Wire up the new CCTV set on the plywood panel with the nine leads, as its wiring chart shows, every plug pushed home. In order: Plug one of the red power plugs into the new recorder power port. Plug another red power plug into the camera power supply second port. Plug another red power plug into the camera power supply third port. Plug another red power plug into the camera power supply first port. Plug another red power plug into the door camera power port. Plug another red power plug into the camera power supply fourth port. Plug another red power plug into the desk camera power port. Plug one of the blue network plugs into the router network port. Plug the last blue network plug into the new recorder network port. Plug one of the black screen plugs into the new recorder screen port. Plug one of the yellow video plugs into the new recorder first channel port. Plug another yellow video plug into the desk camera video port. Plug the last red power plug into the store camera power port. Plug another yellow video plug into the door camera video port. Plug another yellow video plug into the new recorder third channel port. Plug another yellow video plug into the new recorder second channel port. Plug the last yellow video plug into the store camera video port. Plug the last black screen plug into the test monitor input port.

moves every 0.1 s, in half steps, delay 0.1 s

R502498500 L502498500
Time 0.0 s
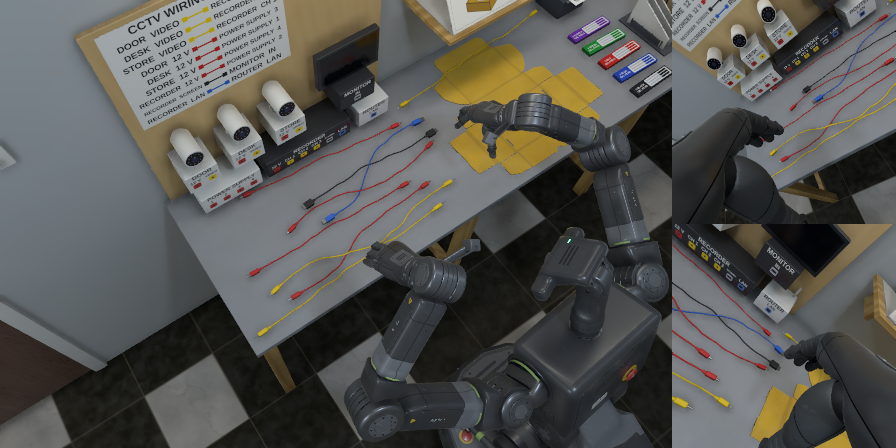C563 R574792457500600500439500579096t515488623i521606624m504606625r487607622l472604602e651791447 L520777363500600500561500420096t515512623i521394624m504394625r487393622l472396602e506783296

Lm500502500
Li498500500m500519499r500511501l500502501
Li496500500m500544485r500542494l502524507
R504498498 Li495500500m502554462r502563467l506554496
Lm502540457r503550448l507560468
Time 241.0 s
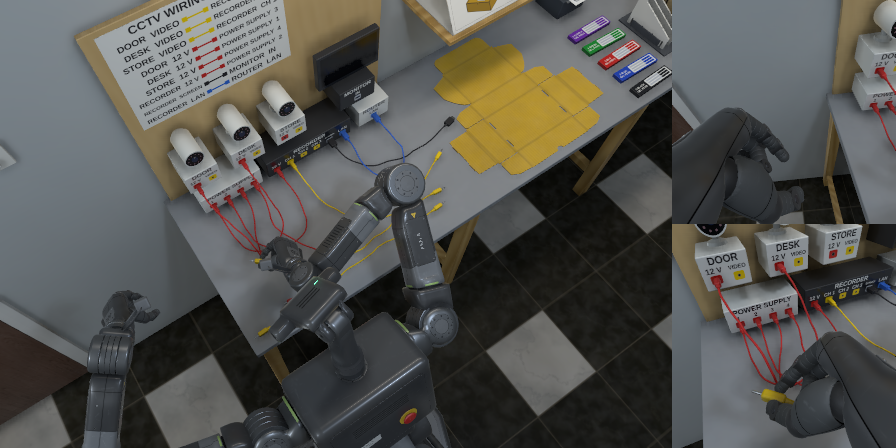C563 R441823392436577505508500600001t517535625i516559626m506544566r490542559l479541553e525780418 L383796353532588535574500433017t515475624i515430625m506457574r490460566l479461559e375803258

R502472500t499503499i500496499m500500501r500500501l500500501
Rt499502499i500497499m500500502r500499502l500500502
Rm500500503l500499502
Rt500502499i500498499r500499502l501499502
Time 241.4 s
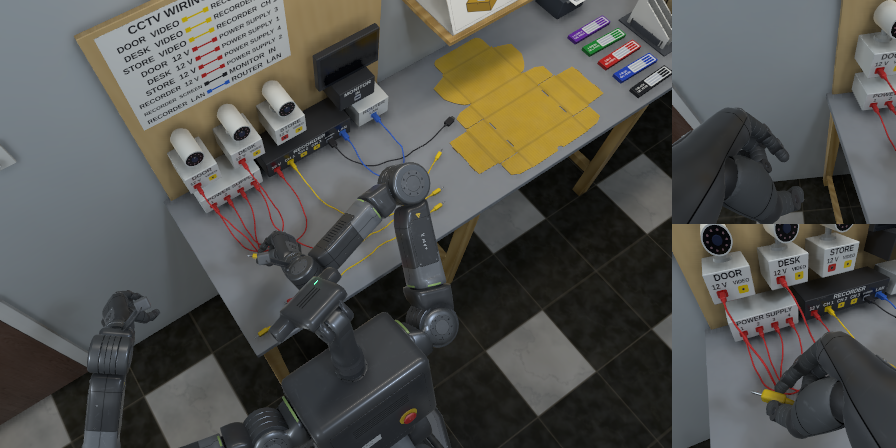C563 R441817392436577505508500600001t516535625i516558626m506544568r490541561l478540555e526778417 L383796353532588535574500433017t515475624i515430625m506457574r490460566l479461559e375803258

Rm500500502r500500502
Rt500504499i500496499r500500501 B500503497
Rt500505499i501495498m500500499r500500499 B498513487
Ri501494498m500500498l500501499 B496528474
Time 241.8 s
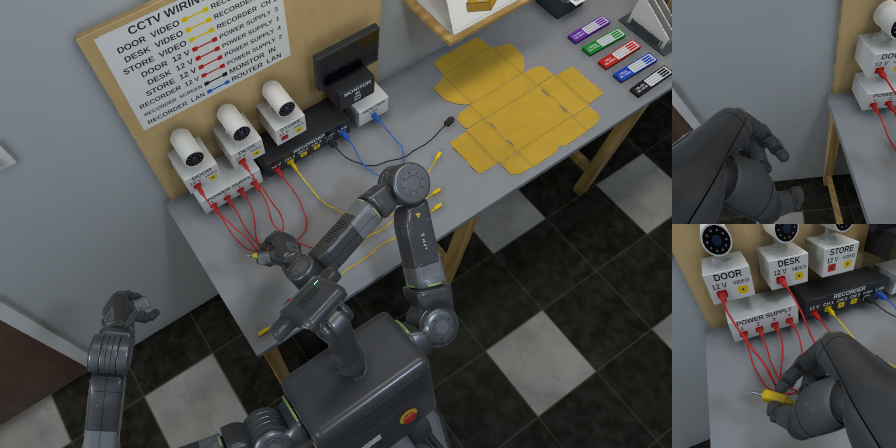C563 R441817392436576505508500600002t516535624i516559626m506544571r490541563l479539557e526778417 L383796353532588535574500433017t515475624i515430625m506457574r490460566l479461559e375803258

Rt501505499i501495498r500501498l500501498 B495540462
Rt501506498m500500498r500501498 B495549453
Rm500500498l500500498 B495553449
Ri501494498r500500498 B495552450
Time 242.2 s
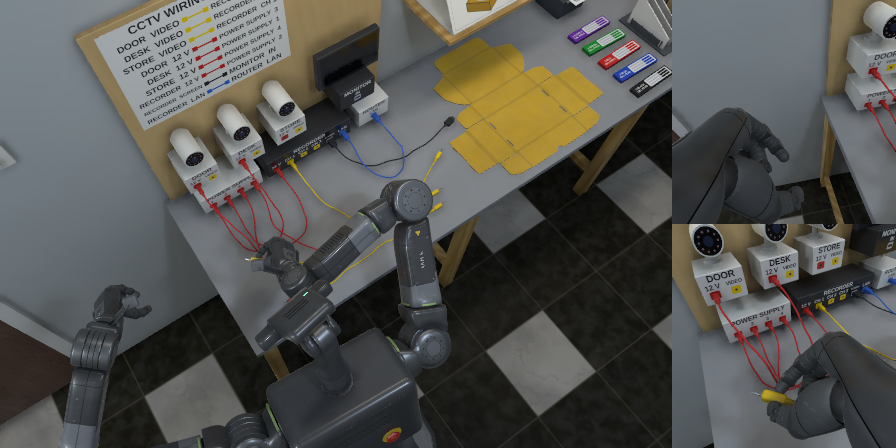C563 R439817388437576512518500598001t516535624i516558625m506544569r490541561l479540555e526778404 L377796356535588532566500425017t515475624i515430625m506457574r490460566l479461559e359803263

Rt501507498i501493498m500500498 B495547455
Rt501508498i501491498m500500497r500501498l500501498 B496538463
Rt501509497i501491497r500501498 B497525475
Rt501508498i501492497m500501498r500501498 B499511489
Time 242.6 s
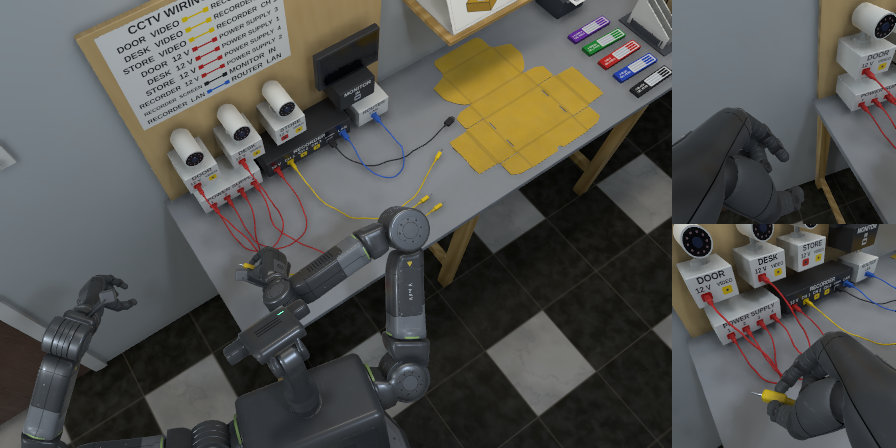C563 R435817384439577521532500595001t516535624i516558626m507544566r490542559l478540553e525778388 L369796361540588526555500417017t515475624i515430625m506457574r490460566l479461559e339802271

Rt501507498i501493498m500501498l500501499
Ri501494498m500500499
Rl501500500
Rm500500501
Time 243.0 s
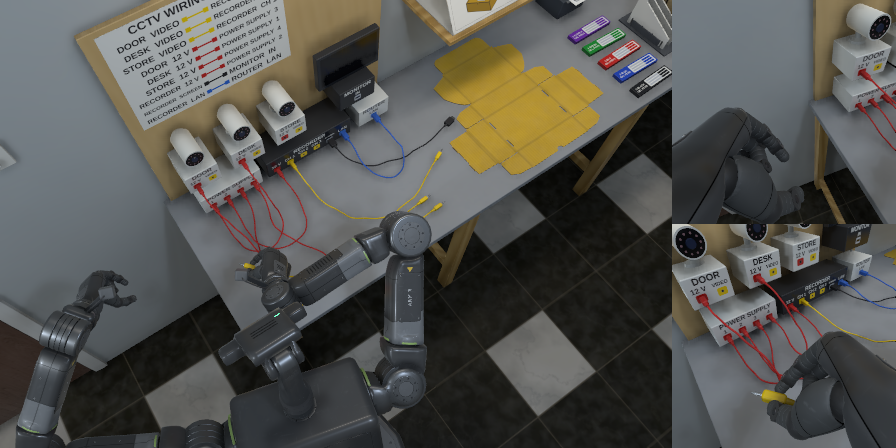C563 R436817385439576522534500594001t516535624i516558626m507545564r490543557l478542552e525778386 L370796362540588525554500416017t515475624i515430625m506457574r490460566l479461559e337802273

Rt501506498r500500501
hold
hold
Rt501507498i501493498
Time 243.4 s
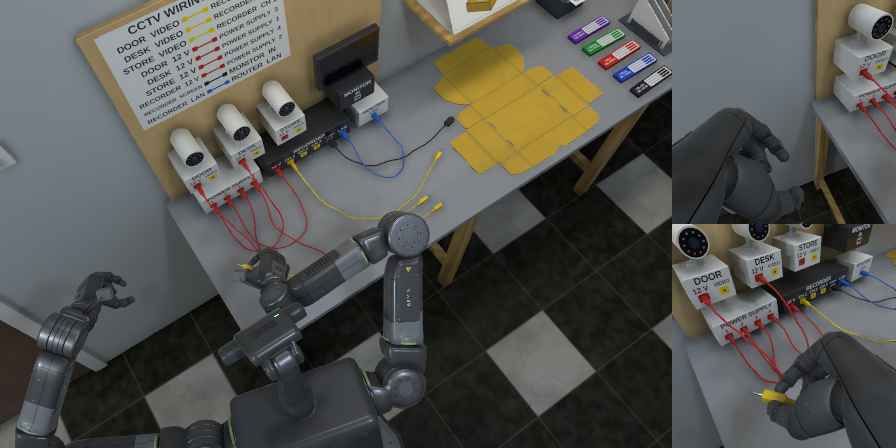C563 R435817384439577522534500594001t516535624i516558625m507545564r490542558l479541552e524778386 L369796362540588526554500416017t515475624i515430625m506457574r490460566l479461559e337803272

R502498498t501508498i501492498r499500499
R508498501500498500500m500500499
R527498514500494502500l500500499
R551498530500490504500i501493497
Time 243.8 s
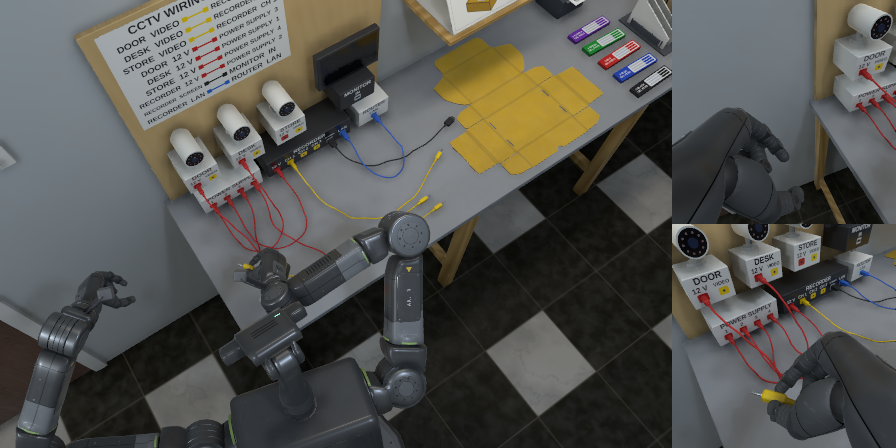C563 R435817384439577521533500594001t516535624i516558626m507545564r490542557l479541552e525778386 L369796362540588526554500416017t515475624i515430625m506457574r490460566l479461559e337803272

R572498544500486506500t502506499i501494498
R586498551502484506500i501495498m500500501r500500501l500500501
R593498557502484506500t501506498
R589498561502486506500m500499502e633566463
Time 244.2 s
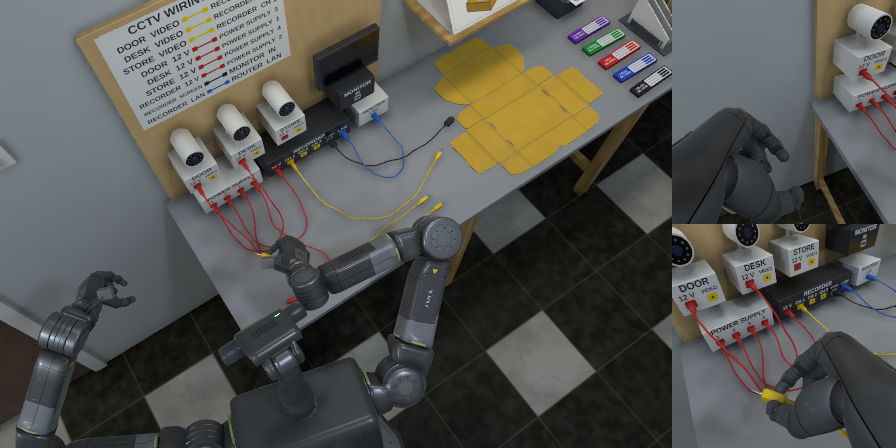C563 R448817393435574516524500597001t517535625i516558625m507545564r490542557l478541551e547787386 L369796362540588526554500416017t515475624i515430625m506457574r490460566l479461559e337803273

R580498568502492506500t500505499r500500501l501499501e609556457
R564496575502502506500t500506498i501493498 L500498498
R536496579500516504500t500508498i501492498l501500500 L500498498
R506498578500528502500m500501499r500500499
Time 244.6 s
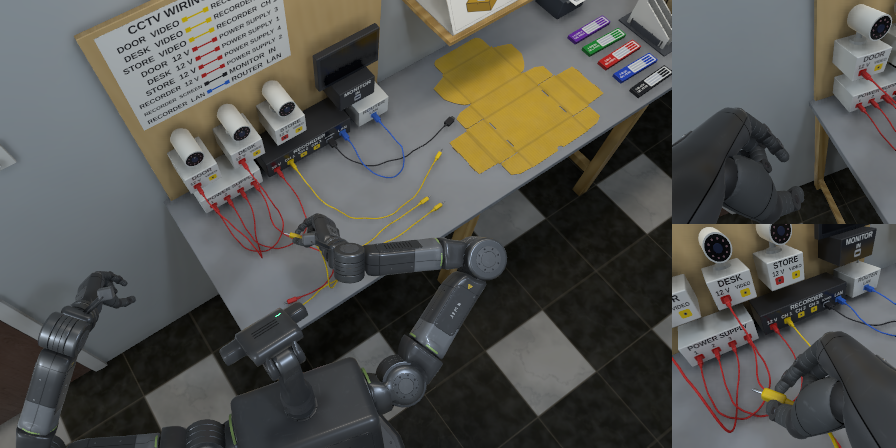C563 R464817407431571513519500598001t517535624i516558625m507544566r490542558l478541553e570799379 L369796362540588526554500416017t515475624i515430625m506457574r490460566l479461559e337803272

R481496566500536502500i501491497m500501498l500501499
R468494555502538500500t500509497r500501498
R464494549502538500500l500501499
R466494549500538500500m500500499
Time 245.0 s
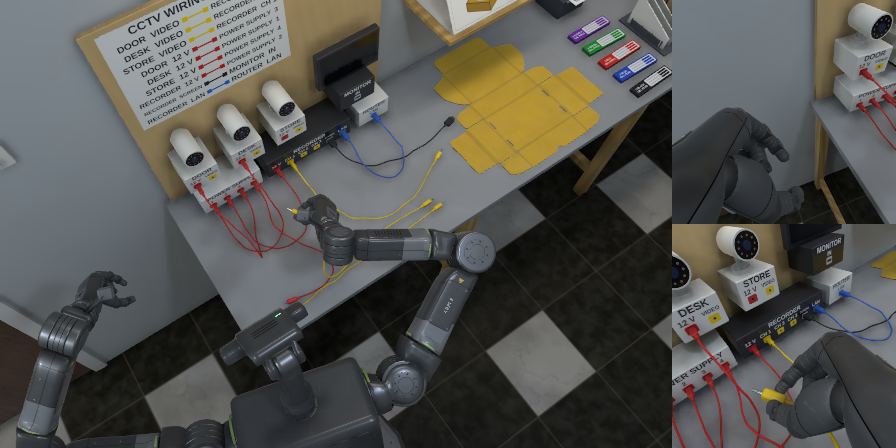C563 R463816422435571528540500592001t517535624i516558625m507545564r490542557l478541552e561797384 L369796362540588526554500416017t515475624i515430625m506457574r490460566l479461559e337803272

R466496549500538500500r500500499l500500499e414472525
R466496549500538500500t500505499i501495499
R466494551502538500500m500500502r500499501l501499501
R464494551502536500500m500499503r500499502l501499502
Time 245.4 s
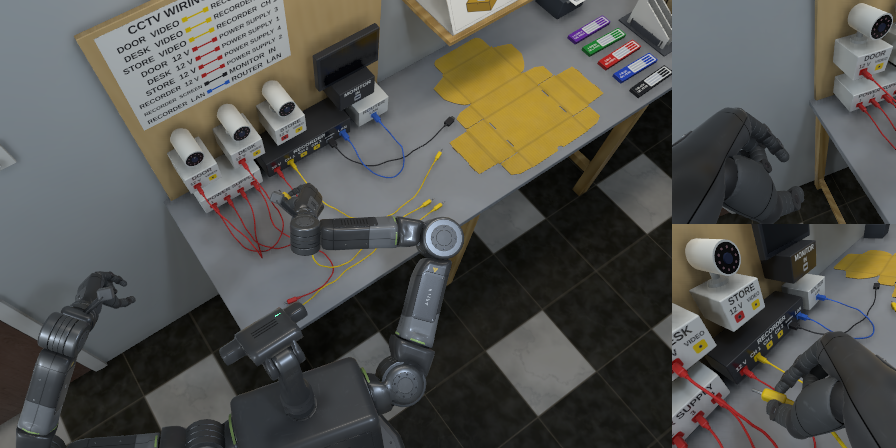C563 R455816433445571544563500577001t517535624i516558626m507545563r490543556l478542551e543792390 L369796362540588526554500416017t515475624i515430625m506457574r490460566l479461559e337803272

R462500557500532500500t499504499i500495499r500499503l501499503
R461506561500526502500m500499502
R465512563502516502500i501495498
R468512557t500504499i501496498m500500502r500500501l500500501
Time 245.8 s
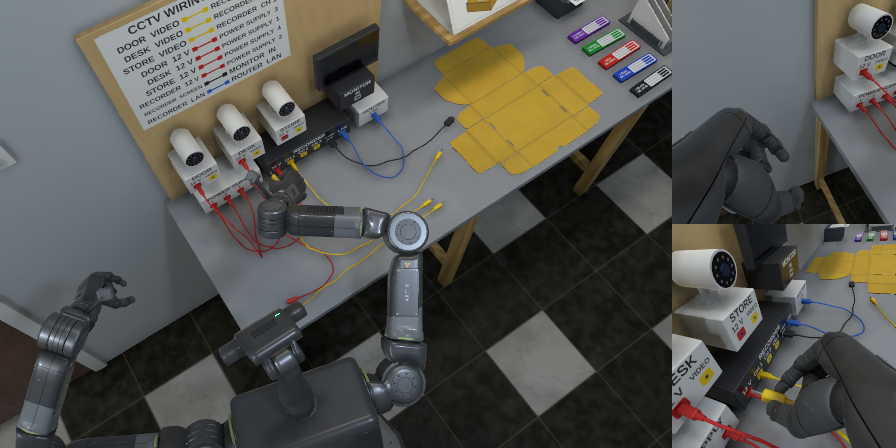C563 R447816446457571556580500561001t516535625i516558626m507544566r490542559l479540554e525791392 L369796362540588526554500416017t515475624i515430625m506457574r490460566l479461559e337803272

R476506546t500503499i500497499
R480502532i500497499m499500502r500499502l500499502
R491498515t501505499i501495499r500500501l501500501
hold
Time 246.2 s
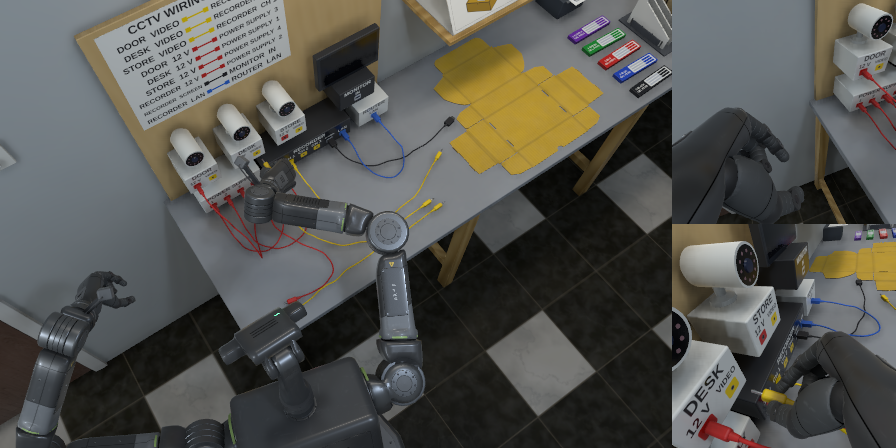C563 R441818456459571557581500558001t516535625i516559626m507544568r490541561l478540555e516793393 L369796362540588526554500416017t515475624i515430625m506457574r490460566l479461559e337803272

Rm500500499
hold
R502498500
R500498502498500498500t500503499i500497499
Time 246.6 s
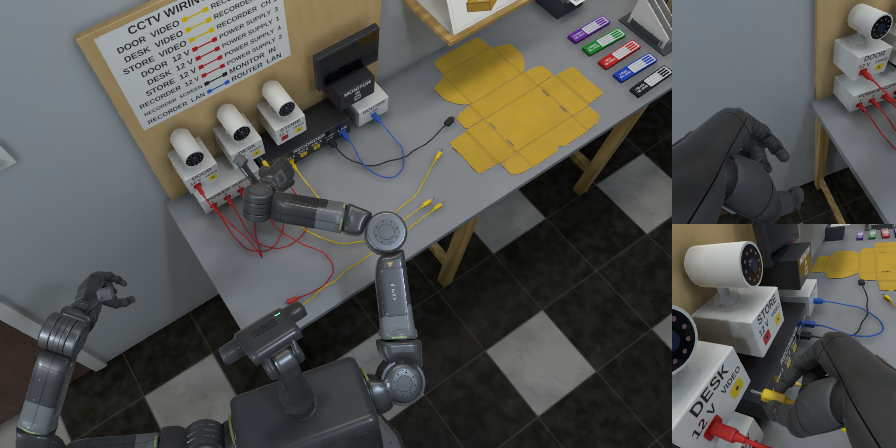C563 R441818457458570557581500559001t516535625i516558626m506544568r490542561l479540555e516793393 L369796362540588526554500416017t515475624i515430625m506457574r490460566l479461559e337803272

R495498508492502495500m500500501r500499501
R489496513487506493500t500502499m500500502l500499501
R487496515489506491500i500498499m500500503r500499502
R491496511491504493500t500503499l500499502
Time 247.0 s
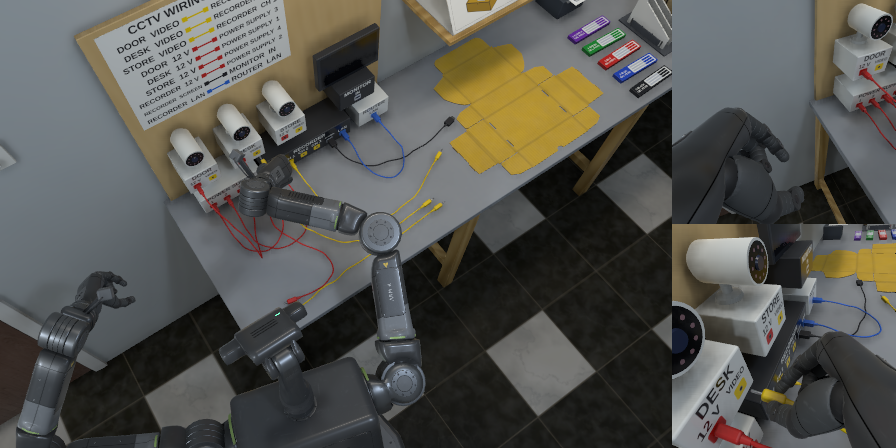C563 R440818459462575555582501557002t516534625i516558626m506544569r490541562l479540556e511793393 L369796362540588526554500416017t515475624i515430625m506457574r490460566l479461559e337803272

R498496506496502496500t500506499i501495499m500500501l500500501
Rm500500499r500501499l500501499
Rt500506498i501494498m500500497r500501498
Rt500505498r500501498l500501498
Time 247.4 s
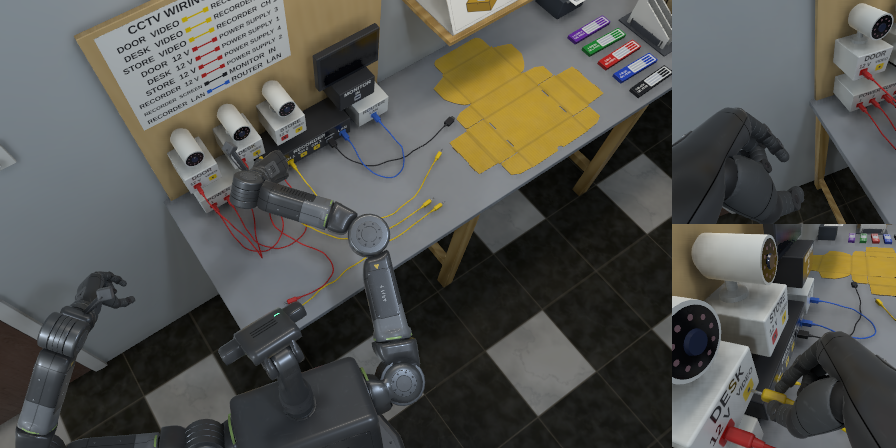C563 R438818460465578552583500555001t516535625i516558626m506544571r490541563l478540557e506793392 L369796362540588526554500416017t515475624i515430625m506457574r490460566l479461559e337803272

R502498498
Rr500500499
Rt501506499
R502498500t501507498i501494498m500500499r500500499l501500499
